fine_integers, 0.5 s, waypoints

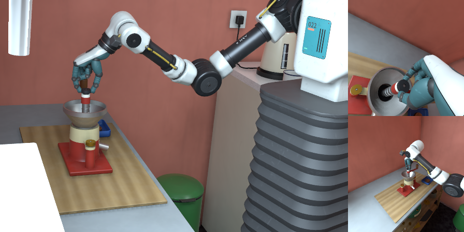R 584 -414 242, 0 1 -100, 85 -53 0, 13, tips 13 27 124, 16 65 125, 7 45 62, -10 43 56, -22 42 51. Base. Camera 1273 969 714, -56 -76 -33, -82 57 8
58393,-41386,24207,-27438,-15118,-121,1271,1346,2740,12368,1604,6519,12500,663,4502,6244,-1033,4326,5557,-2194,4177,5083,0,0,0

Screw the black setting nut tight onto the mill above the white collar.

58371,-41362,24202,-27469,-15047,-115,2571,1539,1800,12369,1617,7483,12508,664,4287,7031,-1030,4099,6145,-2148,4015,5561,15,-5,-4
